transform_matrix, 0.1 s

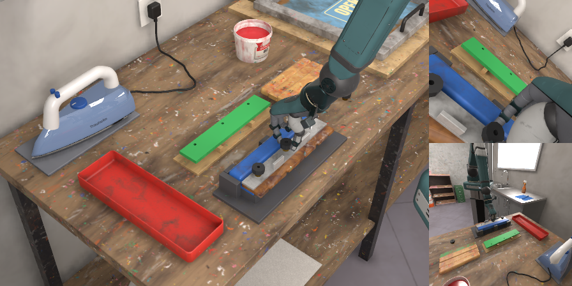R 467 300 82, -7 -4 -100, 82 56 -8, 11, tips 15 28 124, 16 64 125, 7 44 68. Base. Camera -442 640 955, 72 -14 -67, -20 -98 -1
matrix: -0.562 0.824 -0.070 0.467 0.827 0.561 -0.043 0.300 0.004 -0.082 -0.997 0.082; gripper: 0.011; thumb: 0.015 0.028 0.124; index: 0.016 0.064 0.125; middle: 0.007 0.044 0.068
base: 0.000 0.000 0.000

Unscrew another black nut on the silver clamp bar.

matrix: -0.803 0.581 0.134 0.465 0.554 0.810 -0.193 0.300 -0.221 -0.081 -0.972 0.082; gripper: 0.000; thumb: 0.016 0.040 0.121; index: 0.017 0.053 0.122; middle: 0.007 0.044 0.065
